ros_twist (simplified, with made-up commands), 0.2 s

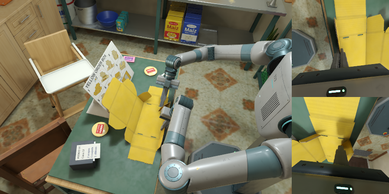R 577 -82 61, 7 57 -82, -100 4 -6, 0. L 537 67 49, 27 1 -96, 96 0 27, 3. Base. Camera 524 606 1004, 13 -60 -79, -97 -24 2

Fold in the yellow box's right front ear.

right_twist: {linear: {x: 0.020, y: -0.106, z: 0.013}, angular: {x: 0.00, y: 0.04, z: 0.00}}
right_gripper: {position: 0.000}
left_twist: {linear: {x: 0.000, y: 0.000, z: 0.000}, angular: {x: 0.00, y: 0.00, z: 0.00}}
left_gripper: {position: 0.000}
cmd_vel: {linear: {x: 0.000, y: 0.000}, angular: {z: 0.00}}
